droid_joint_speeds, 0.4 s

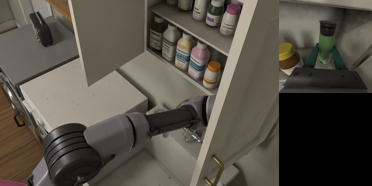R joints -28 34 5 72 138 2 37, 978 378 554, 80 55 -24, 57 -82 0, 40. Camera 638 -260 1204, -6 69 -72, 100 9 0

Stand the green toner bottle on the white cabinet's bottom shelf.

[0.00, 0.00, 0.01, 0.00, 0.00, 0.00, 0.00, 0.18]
